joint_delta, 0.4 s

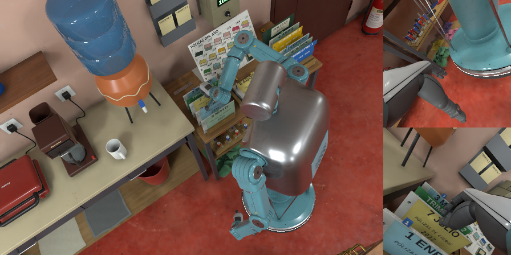R joints 106 22 -112 119 40 -103 126, 520 -123 908, 28 -13 -95, 85 -42 31, 6, tips 15 36 124, 21 57 125, 4 58 125. L joints -16 14 9 51 83 -39 -129, 104 322 407, -8 12 -99, -57 81 14, 96, tips 15 12 123, 21 -106 124, 4 -106 125. Torso joints 244. Base. Camera -131 630 2327, 37 -33 -87, -85 -51 -17

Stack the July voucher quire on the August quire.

R483495490496483500510501t500500500i500500500m500500501 Lt500500500 B500500500
